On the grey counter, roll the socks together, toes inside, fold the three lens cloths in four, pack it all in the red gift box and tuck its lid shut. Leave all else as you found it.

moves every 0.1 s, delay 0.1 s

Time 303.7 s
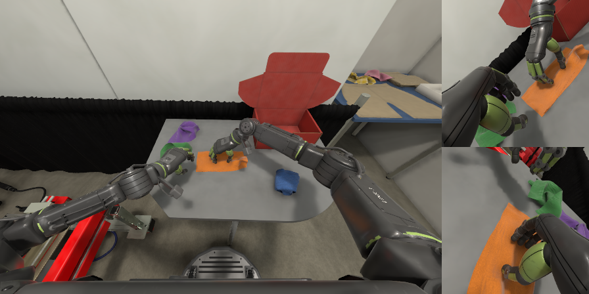C548 R502640355499600500400499501044t515517624i521576625m504576625r487577621l472579609e577584304 L467620336518591538462542418034t515478624i521429625m504429625r487428622l472426610e381592262 E500548

R501500499
R501502499
R501503499
R500502499
R500502499
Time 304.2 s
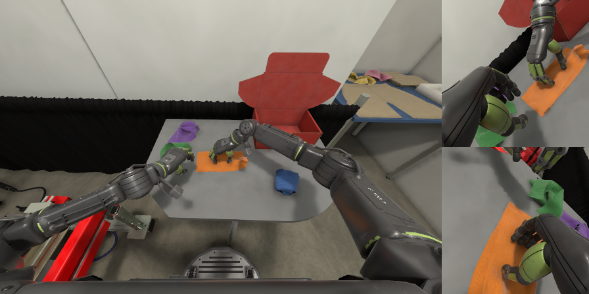C548 R502641355499600500400499501044t515517624i521576625m504576625r487577621l472579609e577585304 L467620336518591538462542418034t515478624i521429625m504429625r487428622l472426610e381592262 E500548

R500502499
R501502499
R501503499
hold
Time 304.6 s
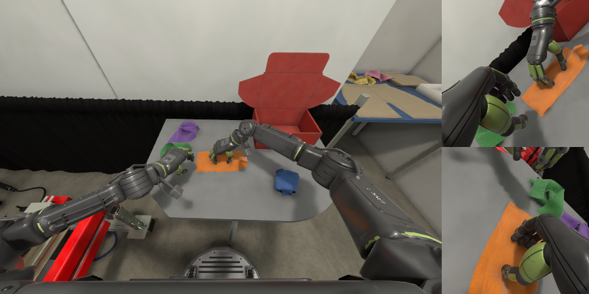C548 R501642355500600500400499501044t515517624i521576625m504576625r487577621l472579609e577585304 L467620336518591538462542418034t515478624i521429625m504429625r487428622l472426610e381592263 E500548

Rt500501500
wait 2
Rt500502500i500499500r500494500l500494500
Rt500511499i500495500m500497500
Rt501520497i500490499m500495499
Rt502524495i500488498m500493499r500497500l500498500
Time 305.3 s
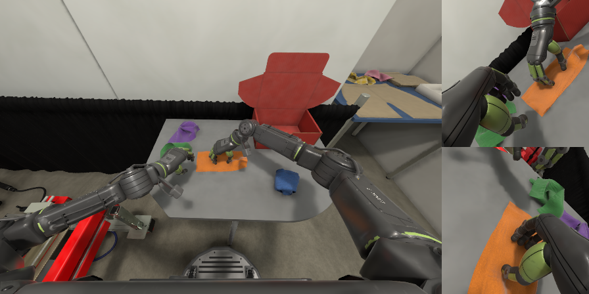C548 R501642355500600500400500501043t515518624i521575625m504576625r487573621l472574609e577585304 L467620336518591538462542418034t515478624i521429625m504429625r487428622l472426610e381592263 E500548

R501502498t502520495i500488498m500493499r500496500l500496500
Ri500491498m500493499r500494500l500494500
R501502498t500504499i500494499m500495500r500494500l500494500
Rt499500501m500496500r500494500l500495500
